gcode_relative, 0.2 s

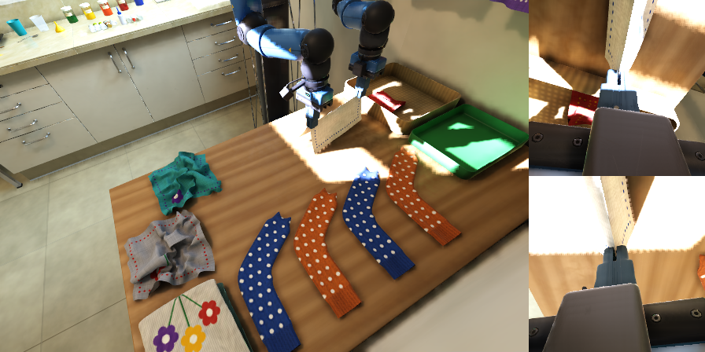R 504 -165 110, 1 0 -100, 97 23 1, 2. L 454 53 110, 2 0 -100, -97 -22 -2, 2. Base. Camera 1005 -514 601, -60 21 -77, 42 90 -8

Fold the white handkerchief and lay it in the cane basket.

T1 G91 G1 X28.6 Y7.2 Z14.7 A0.3 B-1.3 C5.1 S0.0
T2 G91 G1 X8.5 Y1.3 Z14.9 A0.3 B-1.0 C5.4 S0.0
